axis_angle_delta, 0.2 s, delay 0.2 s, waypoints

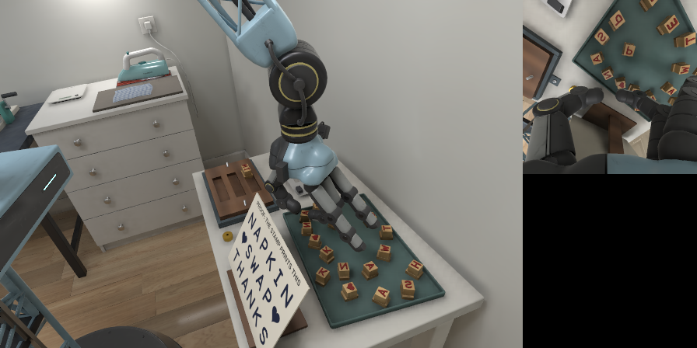R 660 64 74, 1 0 -100, 74 -67 0, 18, tips 0 -22 158, 30 123 159, 0 19 160, -30 122 160. Base. Camera 583 -401 502, 1 82 -57, 99 -9 -12

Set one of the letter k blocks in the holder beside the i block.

position: 2.1 -4.6 -0.4; rotation: 0.01 0.03 -1.00 10.4; gripper: 1.8; thumb: 0.0 0.0 0.0; index: 0.0 0.2 -0.2; middle: 0.0 0.1 0.0; ring: 0.0 0.4 -0.4
base: 0.0 0.0 0.0
